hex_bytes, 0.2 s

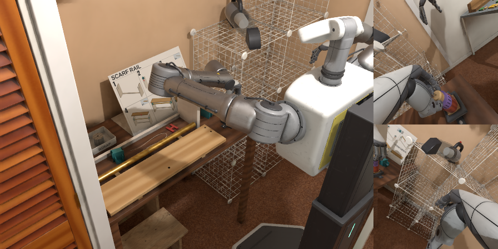R 636 867 1504, 0 100 0, -63 0 77, 104, tips 9 -10 133, 25 112 135, 7 113 135, -11 113 131. L 200 986 1379, -1 100 0, -74 -1 -68, 19, tips 16 -33 133, 26 -69 136, 7 -67 135, -11 -63 132. Base. Camera 1107, -1 63 78, 100 1 0

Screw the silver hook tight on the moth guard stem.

8008008008008008000008008008008008008008008008008008008007F17F97F67F37E3B26F5080080D7FF800800800800800800800800800800800800
